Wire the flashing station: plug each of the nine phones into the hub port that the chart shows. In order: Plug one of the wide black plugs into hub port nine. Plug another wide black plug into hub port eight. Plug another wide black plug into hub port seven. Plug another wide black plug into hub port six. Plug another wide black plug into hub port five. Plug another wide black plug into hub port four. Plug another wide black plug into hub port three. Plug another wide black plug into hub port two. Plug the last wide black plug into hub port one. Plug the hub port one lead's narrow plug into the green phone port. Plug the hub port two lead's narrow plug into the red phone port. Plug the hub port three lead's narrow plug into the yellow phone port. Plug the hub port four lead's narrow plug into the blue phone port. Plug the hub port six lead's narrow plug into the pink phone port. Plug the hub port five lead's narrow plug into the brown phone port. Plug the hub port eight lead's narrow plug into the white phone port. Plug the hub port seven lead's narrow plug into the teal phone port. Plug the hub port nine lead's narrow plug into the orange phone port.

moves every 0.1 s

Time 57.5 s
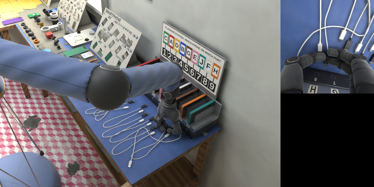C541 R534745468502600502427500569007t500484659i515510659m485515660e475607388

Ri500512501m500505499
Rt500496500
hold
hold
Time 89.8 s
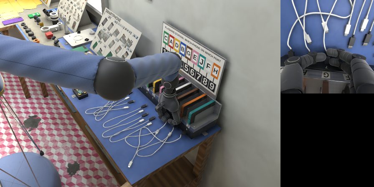C541 R536742481505600502437502578005t500485658i515509659m485516660e479607397

R499498502t500494501i500512501m500503500
Rt500494501i500510501
Ri500505501
Rt500499500i500501500m500501500
hold
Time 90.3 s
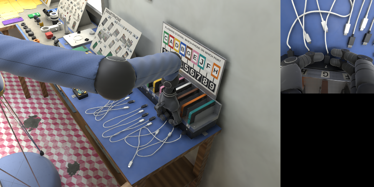C541 R536742481505600502437502578017t500479659i515519660m485519660e479607398

hold
R490489500500501500500t500498500i500501500m500502500
R479482502500502500500
R465486509501504501500t500499500m500501500
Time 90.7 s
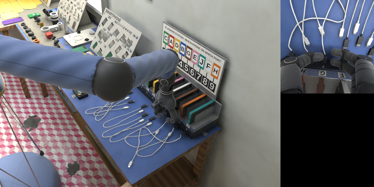C541 R531738482506600502439502579020t500478659i515520660m485520660e478606395

R456495516501505501500i500501500
R459500516501505501500e499500500
R470500512501504501500
R483499507
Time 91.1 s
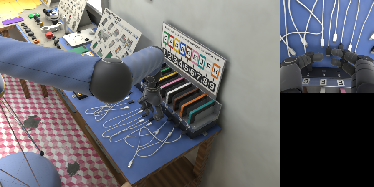C541 R517738487505600503444501583020t500478659i515520660m485520660e477605393

R494499502
hold
hold
R501506501499496501500
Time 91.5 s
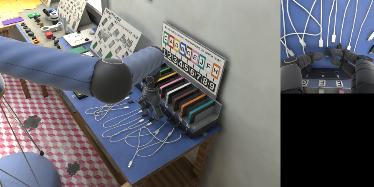C541 R516738487504600503444500583020t500478659i515520660m485520660e477605393

R503514502499492502500
R502516502
R500513500
R499507500
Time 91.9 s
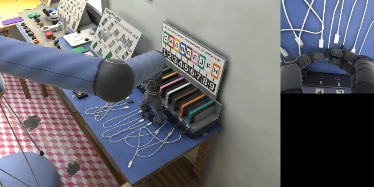C541 R517745488502600502439500579020t500478659i515520660m485520660e478608397

R498503500
hold
hold
hold
Rt500505500i500495500m500495500
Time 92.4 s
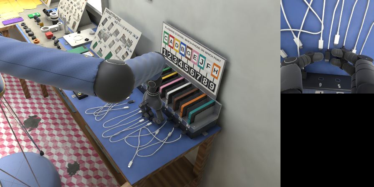C541 R517746488502600502439500579020t500478659i515520660m485520660e479609397

hold
Rt500505500i500495500m500495500
Rt500504500i500495500m500495500
Rt500503500i500495500m500495500
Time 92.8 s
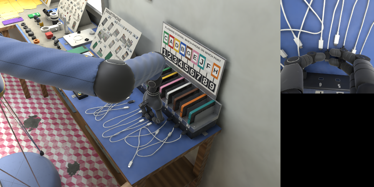C541 R517745488502600502439500579009t500483659i515515661m485515661e479609397

Rt500499500i500499500m500499500
Rt500501498i500499498m500499498
Rt500502497i500498498m500498498
Rt500504498i500497499m500497499
hold
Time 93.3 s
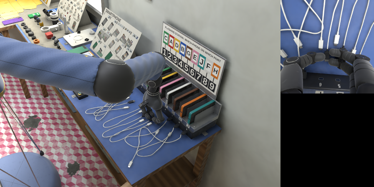C541 R517745488502600502439500579009t500483658i515514660m485514660e479609397

hold
R499499500i500496498m500496498
Rt500505497
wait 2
R507498504
R516497508
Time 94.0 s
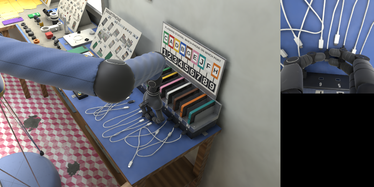C541 R518745488502600502439500579009t500483659i515514660m485514660e479609398

R519498510
R515500508e506499516
R508499505e505499511
hold
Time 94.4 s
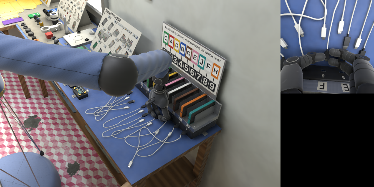C541 R524745492502600502439499579009t500483658i515514660m485514660e481608403

R499499500
R499499500m500495498
Rt500504498m500496498
Rt500501500i500499500m500499500
Rt500499500i500501500m500501500
Rt500498500i500502500m500502500
Rt500496500i500504500m500504500
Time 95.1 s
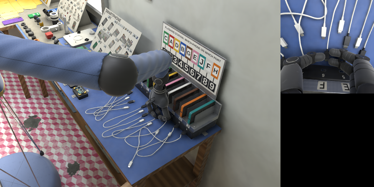C541 R525746492502600502439500579010t500482658i515515660m485515660e481608403

Rt500495500i500505500m500505500
Rt500497500i500505500m500505500
Rt500498500i500503500
hold
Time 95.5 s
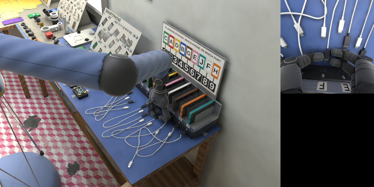C541 R524746492502600502439500579018t500479658i515520660m485520660e481608403

hold
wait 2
R494498497500501500500
R489499493500502500500t500499501
R489501493
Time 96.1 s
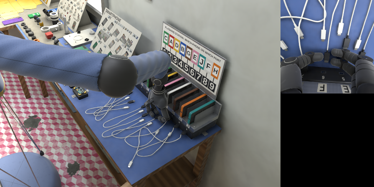C541 R523746490502600502440500580020t500478659i515520660m485521660e480608401

R493502496
R496501499t500501500
hold
hold
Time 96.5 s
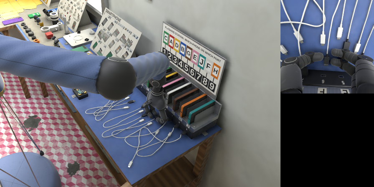C541 R521746489502600503440499580019t500478659i515520660m485521660e480609400

hold
Rt500503500i500498501m500497500
Rt500505500i500495500m500495500
Rm500495500
Rt500504500i500495500m500495500
Rt500503500i500495500m500495500
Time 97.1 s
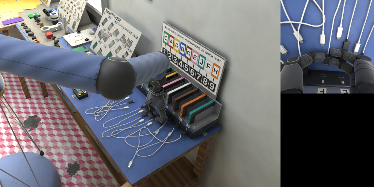C541 R521746489502600503440499580011t500483659i515516660m485516660e480609400

Rt500498500i500495500m500500499
Ri500495500m500501499
Ri500495500
Ri500495500
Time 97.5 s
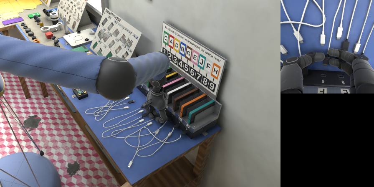C541 R521746489502600503440499580010t500481659i515511660m485516660e480609400

Ri500495500
Ri500495500
Ri500495500
Rt500502500i500499500m500499500
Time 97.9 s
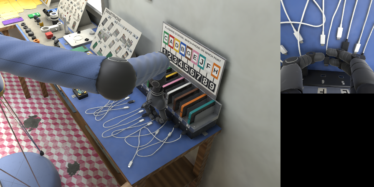C541 R521746489502600502440499580008t500481659i515506660m485517660e480609400

Rt500506498i500498498m500496499
Rt500509496i500496497m500494498
Rt500510495i500494496m500493497
Rt500507497i500496498m500495498
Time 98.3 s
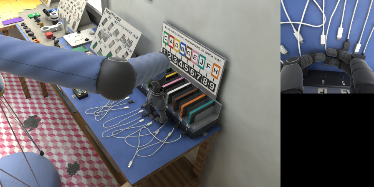C541 R521747489502600502440499580004t500483658i515505659m485516660e480609400

Rt500505498
hold
Rt500504499i500498499m500496499
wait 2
R499491499
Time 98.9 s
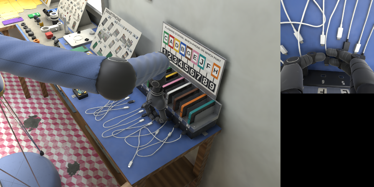C541 R521746489502600502440499580005t500483659i515506660m485516660e480609400

R499483499
R500482498499496499500
R500488497499492498500i500496498
R500495496499490498500t500505497m500496498
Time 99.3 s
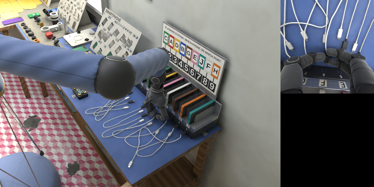C541 R521741488504600502436501577004t500484659i515506660m485515660e479606398

R501499496499492498500i500495498m500495498
R500499498499495499500t500506497
hold
R499498501t500507496i500494497m500494497
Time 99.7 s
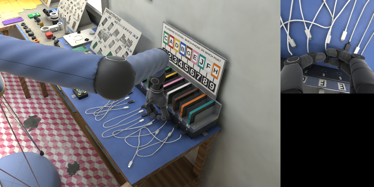C541 R522741487505600501430503571004t500484659i515506661m485515661e479606397

Rm500493497
Rt500508496
Ri500494496
R500497501501503500500t500509495i500493496m500492496
R502495503503507501500t500510495m500491496
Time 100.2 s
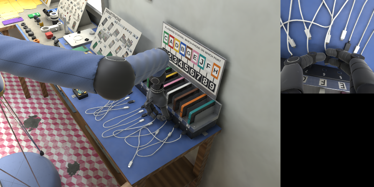C541 R522741488505600502432502573003t500484659i515505660m485515661e479606397

R504495505504510502500
R505495505504512503500i500493496e500501501
R505496505503509503500t500510494
R505496505502504501500
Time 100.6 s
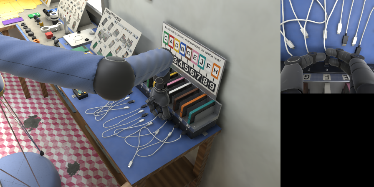C541 R525740490501600507443495582003t500484660i515505660m485515661e479606397

R504499505501501500500
R504500504
R502501502
hold
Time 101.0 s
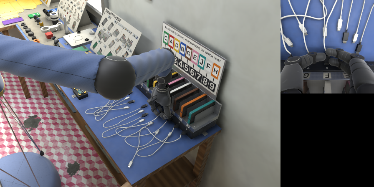C541 R526740491501600507443495582003t500485659i515505661m485515661e479607398

hold
hold
hold
R499497500
R500497501
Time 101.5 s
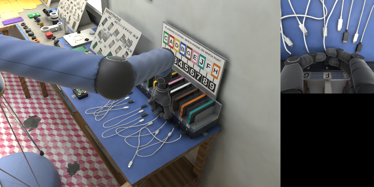C541 R527740491501600507443495582003t500485659i515505660m485515661e479607398

R501498502
R500498502
hold
hold
Rt500511494i500491495m500490495
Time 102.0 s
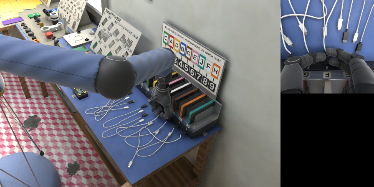C541 R527740491501600507443495582003t500485659i515505661m485515661e479607399

R501498501t500516490i500487492m500486492
R502498502m500485492
R502498503t500517489i500487492
R503498503
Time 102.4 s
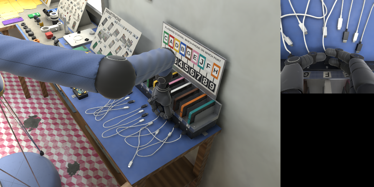C541 R527740491501600507443495582002t500485660i515504660m485515661e479607399

R504498504
R505498504
R506498505
R506498505
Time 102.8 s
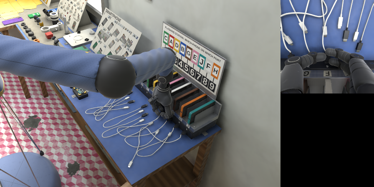C541 R528740492501600507443495582002t500485659i515504661m485516662e480607400

R505498505
hold
hold
R501498502
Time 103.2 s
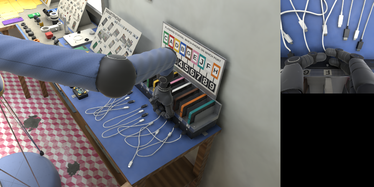C541 R529740492501600507443495582002t500485659i515504661m485516662e480607401

R498498500
R497498500
R497498500
hold
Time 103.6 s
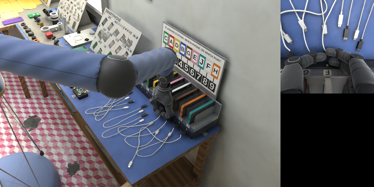C541 R529740492502600507443495582002t500485659i515504661m485516662e480607400

hold
Ri500487491m500484491
Rt500513492i500491493m500487493
Rt500504497i500503497m500495496
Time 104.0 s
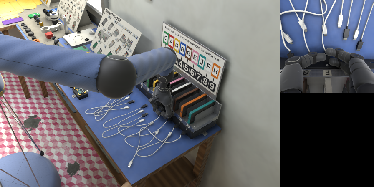C541 R528740492502600507443495582002t500485659i515505661m485516662e480607400

Rt500496499i500513499m500502498
Rt500494499i500514498m500504498
Rt500493501i500512500
Rt500496500i500506500
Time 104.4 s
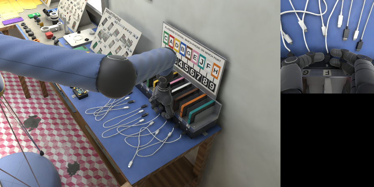C541 R528740492502600507443495582017t500479659i515519660m485519660e480607400

Rt500499500i500502500m500501500
hold
Ri500499500
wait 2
R497500499498498499500
R496501498497496498500
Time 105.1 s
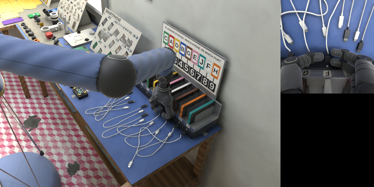C541 R528740492502600506442496581017t500479658i515519660m485519660e480607400

R495502498496494497500
R495501498496495497500
R496500499497497498500
hold
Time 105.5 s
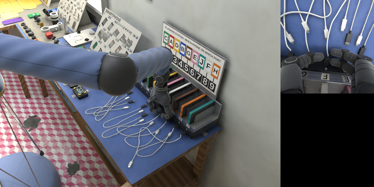C541 R527742491505600502437502577017t500479658i515519660m485519660e480607402

hold
R491489500t500499500i500502500m500501500
R480482500501501500500
R465486503501503500500
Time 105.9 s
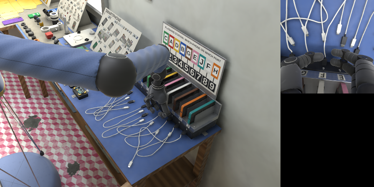C541 R522738491505600502438502578019t500478658i515520660m485520660e479605399

R454495507501504501500e497499491
R458500508501503501500
R469500506501502501500
R483501503
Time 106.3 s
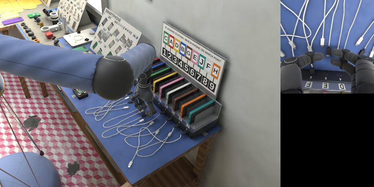C541 R506738494505600503441500581019t500478658i515521660m485520660e478605396

R493499501500501501500
hold
hold
R498506500500501501500
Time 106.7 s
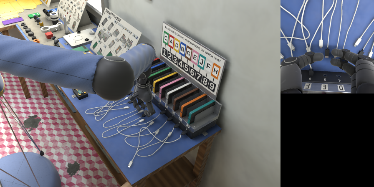C541 R506738494504600503441500581019t500478658i515521660m485520660e478606396

R498514499499503501500
R498516499
R499512500
R499507500500500500500
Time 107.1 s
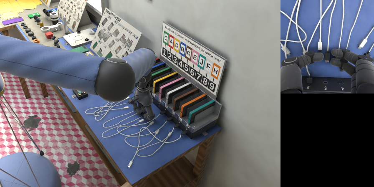C541 R506745493503600502443500582019t500478658i515521660m485520660e479609398

R498504500
hold
hold
hold
Rt500505500i500495500m500496500
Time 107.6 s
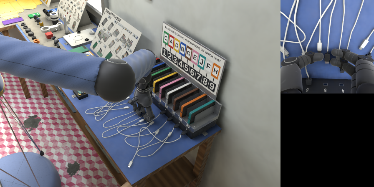C541 R505745493503600502443500582019t500478658i515521660m485520660e479609398

hold
Rt500505500m500496500
Rt500504500i500495500m500496500
Ri500495500m500496500
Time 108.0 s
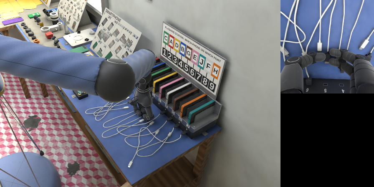C541 R505745493503600502443500582008t500484659i515515660m485516660e479609398

Rt500498500i500495500m500500501
Ri500495500
Ri500495500m500501500
Rt500501500i500501500m500499500
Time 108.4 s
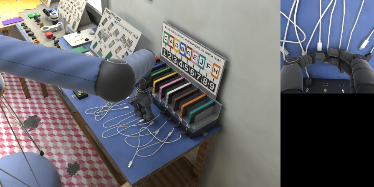C541 R505746493503600502443500582007t500482659i515509660m485516660e479609398

Rt500504499i500500499m500497499
Rt500506498i500499499m500495498
Rt500504498m500497498
Rm500496498
